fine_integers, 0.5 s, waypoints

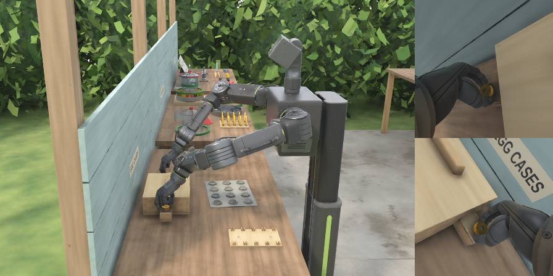R 564 -216 62, -1 0 -100, 92 40 -1, 27, tips 12 18 104, 20 57 106, 5 57 105, -8 33 55, -18 33 50. L 562 118 62, 0 -1 -100, -90 -44 1, 28, tips 12 -19 105, 20 -61 105, 5 -58 105, -8 -33 55, -18 -32 50. Base. Camera 438 1703 882, -3 -95 -32, -100 3 0
56401,-21605,6199,-17144,-26265,129,2663,1247,1801,10447,1991,5723,10572,538,5724,10501,-796,3337,5539,-1823,3298,4964,56238,11847,6239,26553,-16660,-12,2814,1235,-1873,10464,1956,-6106,10479,521,-5787,10510,-839,-3343,5519,-1809,-3249,5008,0,0,0

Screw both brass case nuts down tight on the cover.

56406,-21591,6340,-26790,-16476,53,710,1815,6042,8349,1688,3399,9563,443,3717,9504,-792,3374,5175,-1743,3300,4748,56081,11895,6195,16915,-26407,-121,659,1626,-5123,9175,1841,-4562,10105,461,-4422,9909,-840,-3350,5212,-1711,-3251,4820,-8,-4,-3
